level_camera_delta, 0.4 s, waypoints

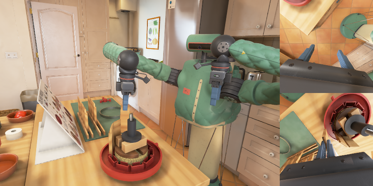R -61 278 721, -7 100 -1, 19 0 -98, 6. L 312 216 667, 0 100 0, 53 0 85, 76. Base. Camera 476, 1 28 96, 100 -2 0

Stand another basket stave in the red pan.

R518512461500488503494 L500500501 B500500500
